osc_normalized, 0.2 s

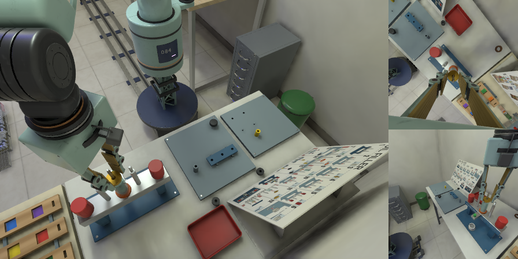R 840 -480 244, 0 0 -100, 64 -77 0, 37. Base. Camera 1126 -412 764, -48 28 -83, 51 86 0

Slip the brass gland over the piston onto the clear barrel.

[0.001, 0.000, -0.032, 0.000, 0.000, 0.000, 0.65, 0.000, 0.000, 0.000]
